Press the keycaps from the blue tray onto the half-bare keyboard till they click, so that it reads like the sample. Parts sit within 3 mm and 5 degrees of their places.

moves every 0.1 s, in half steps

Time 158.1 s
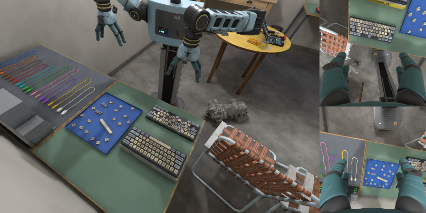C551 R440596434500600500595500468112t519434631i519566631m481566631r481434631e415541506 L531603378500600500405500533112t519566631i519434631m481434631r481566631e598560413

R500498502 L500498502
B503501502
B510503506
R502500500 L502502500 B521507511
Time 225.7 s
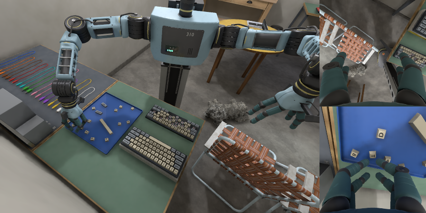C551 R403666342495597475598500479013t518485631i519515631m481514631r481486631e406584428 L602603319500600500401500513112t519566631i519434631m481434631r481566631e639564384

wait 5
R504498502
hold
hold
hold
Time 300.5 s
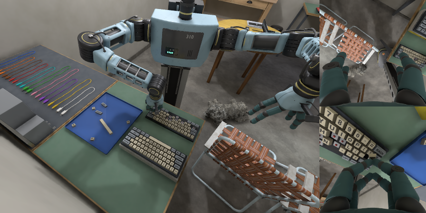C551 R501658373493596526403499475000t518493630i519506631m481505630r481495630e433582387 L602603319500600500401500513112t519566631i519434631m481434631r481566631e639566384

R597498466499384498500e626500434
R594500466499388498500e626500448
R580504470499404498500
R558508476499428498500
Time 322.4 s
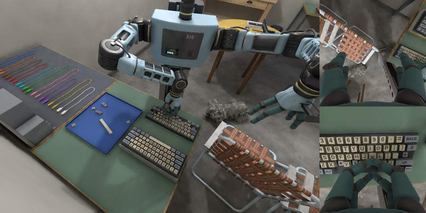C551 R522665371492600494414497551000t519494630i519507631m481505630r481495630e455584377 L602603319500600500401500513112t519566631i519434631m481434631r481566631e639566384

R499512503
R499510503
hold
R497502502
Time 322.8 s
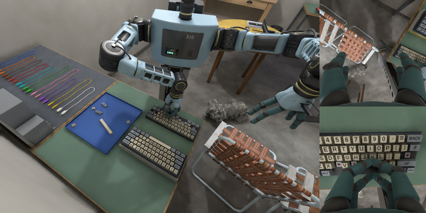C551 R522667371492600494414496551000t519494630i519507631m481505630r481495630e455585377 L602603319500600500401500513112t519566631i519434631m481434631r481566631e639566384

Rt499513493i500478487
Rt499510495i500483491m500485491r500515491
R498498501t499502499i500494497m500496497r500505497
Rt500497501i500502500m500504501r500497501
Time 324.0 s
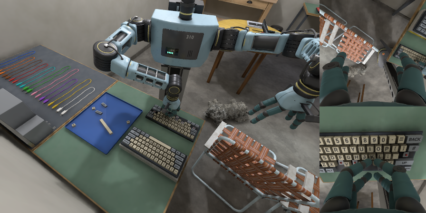C551 R521664370504599510413498550003t519491631i519510631m481510631r481490631e447587379 L602603319500600500401500513112t519566631i519434631m481434631r481566631e639566384

R493494493525500480500
R495498496516500488500
hold
hold
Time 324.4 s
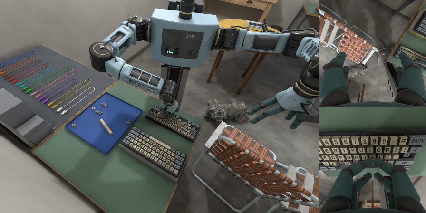C551 R521663369513597522413500550003t519491631i519510631m481510631r481490631e444589381 L602603319500600500401500513112t519566631i519434631m481434631r481566631e639566384

hold
R499502503
R500508504
R500510504
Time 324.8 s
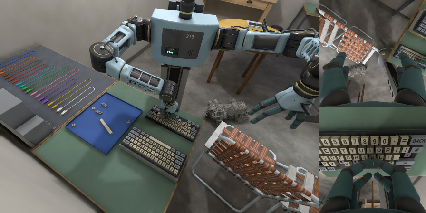C551 R521664369513597522413500550003t519491631i519510631m481510631r481490631e444590381 L602603319500600500401500513112t519566631i519434631m481434631r481566631e639566384

R499508503t500505500i500495500m500495500r500505500
R498504501
R498504501i500495500m500495500r500505500
Rt500504498i500492497m500493497r500507497
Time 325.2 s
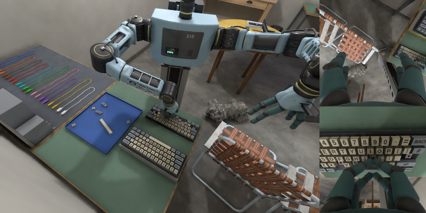C551 R521665369513597522413500550000t519494632i519507632m481507632r481493632e444590381 L602603319500600500401500513112t519566631i519434631m481434631r481566631e639566384

Rt500511495i500483492m500484492r500516492
Rt500516491i500475486m500476486r500524486
Rt500517491i500475485m500476486r500524486
R498498501
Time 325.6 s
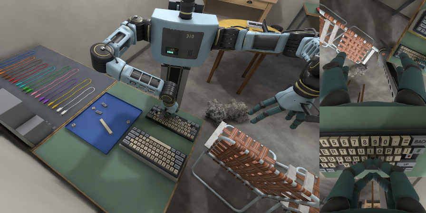C551 R521665369513597522413500550000t519494631i519507632m481505631r481495631e444590381 L602603319500600500401500513112t519566631i519434631m481434631r481566631e639566384

R498494501
R498488501m500477486
R499486503t500512494i500481490m500483491r500517491
R498486504t500508497i500487494m500489495r500511495
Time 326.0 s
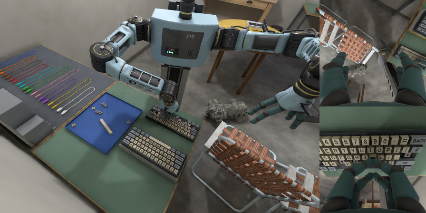C551 R521663369513597522413500550000t519494631i519507632m481505631r481495631e444590381 L602603319500600500401500513112t519566631i519434631m481434631r481566631e639566384

R498488504
R499490503
R499494503t500508496
hold
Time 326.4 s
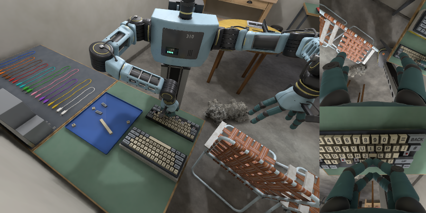C551 R521662369513597522413500550000t519494631i519507632m481506631r481494631e444589381 L602603319500600500401500513112t519566631i519434631m481434631r481566631e639566384

hold
R499504503500498500500
R499510503
R499514503
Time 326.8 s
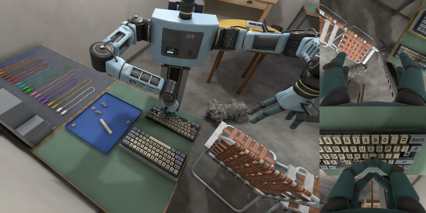C551 R521663369513597522413500549000t519494631i519507632m481506631r481494631e444589381 L602603319500600500401500513112t519566631i519434631m481434631r481566631e639566384

R498514501
R498516501
R498518504
R498518504t500506497i500489495m500490495r500509495
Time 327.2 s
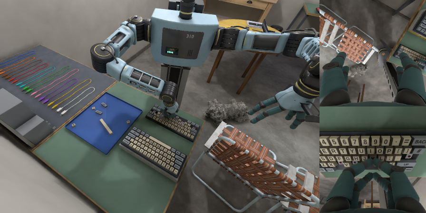C551 R521665369512597522413500549000t519494631i519507632m481506631r481494631e445591381 L602603320500600500401500513112t519566631i519434631m481434631r481566631e639566384

R499520503
R498520501t500508497i500488494m500489495r500511495
Rt500509496i500486494m500488494r500512494
R498506501t500510496i500485493m500487493r500514493
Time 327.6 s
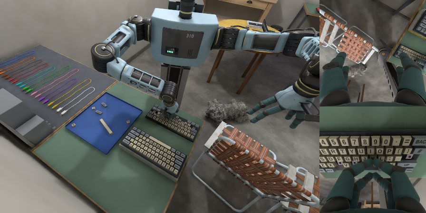C551 R521666369512597521413500549000t519494631i519507631m481505631r481494631e445591381 L602603320500600500401500513112t519566631i519434631m481434631r481566631e639566384

R498494501i500484493m500486493r500515493
R498484501t500511495i500482492m500485492r500516492
R498476501t500512494i500481491m500484491r500517491
R497478502t500512494i500480490m500482490r500518490
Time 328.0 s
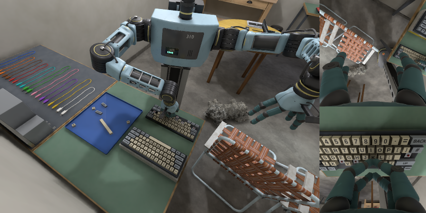C551 R521663369513597522413500549000t519496630i519506631m481505631r481494631e444590381 L602603319500600501401500513112t519566631i519434631m481434631r481566631e639566384

R498488504
Rt500512494i500479489m500481489r500520489
Rt500513493i500478488m500480488r500521488
Rt500514493i500477487m500479488r500522488
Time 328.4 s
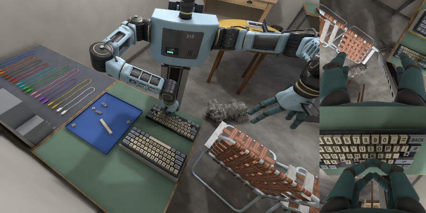C551 R521662369513597522413500549000t519496630i519506631m481505631r481494631e444589381 L602603319500600500401500513112t519566631i519434631m481434631r481566631e639566384

R495498503500498500500m500478487r500522487
R482492504500492500500t500508495i500485491m500486491r500515491
R461486505500482500500t500497499i500499497m500500497r500500497
R423484508500464500500t500489501i500509500m500510500r500490500
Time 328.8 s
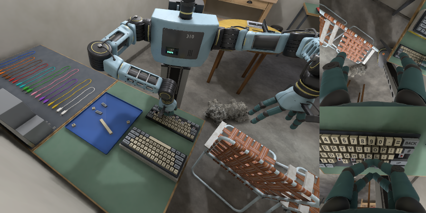C551 R517661369511597523410500543000t519493630i519507630m481506630r481493630e442589382 L602603319500600500401500513112t519566631i519434631m481434631r481566631e639566384

R387484511500448500500t500489501i500511501m500511501r500489501
R353488513500434500500i500509501
R333490516500424500500t500497500m500505501r500496501
R324494515501418502500i500501500e411484581
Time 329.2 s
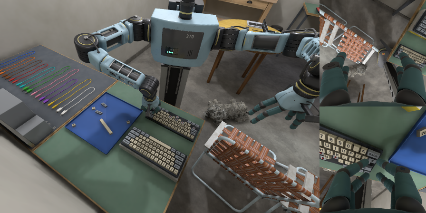C551 R491659371502597525400501504016t519484631i519516631m481516631r481484631e427586392 L602603319500600500401500513112t519566631i519434631m481434631r481566631e639566384

R322496513501418502500e421484586
R321498511502418503500m500499500e427486595
R321500511501418502500e434492602
R322504509501416502500t500501500i500499500r500501500e444496603
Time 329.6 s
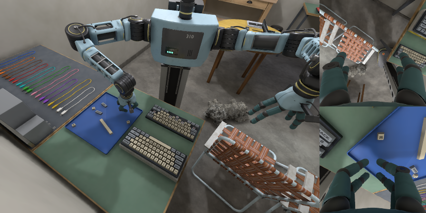C551 R459659373490597523411501455015t519484631i519516631m481515631r481484631e413584409 L602603319500600500401500513112t519566631i519434631m481434631r481566631e639566384

R322506509499416503500
R324510508500416504500
R328512507500420504500
R358514505500432504500
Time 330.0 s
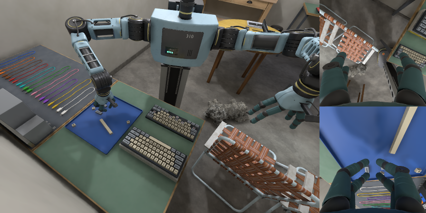C551 R429661374480597515443501418014t519485631i519515631m481515631r481485631e406585428 L602603319500600500401500513112t519566631i519434631m481434631r481566631e639566384

R393514505499448503500
R434512503499468503500
R463510501499482503500
R482510502
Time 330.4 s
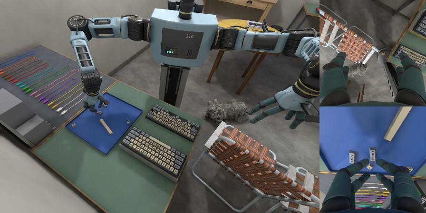C551 R417663374477597510460500408014t519485631i519515631m481515631r481485631e404586437 L602603319500600500401500513112t519566631i519434631m481434631r481566631e639566384

R490512504
R494512506
R496510505
hold
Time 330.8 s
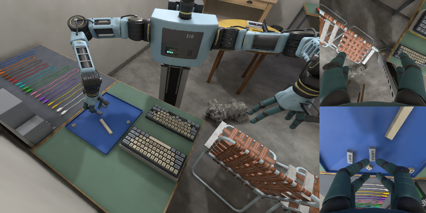C551 R416665374476597510460500408014t519485631i519515631m481515631r481485631e404587437 L602603319500600500401500513112t519566631i519434631m481434631r481566631e639566384

hold
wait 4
R503498501
hold
hold
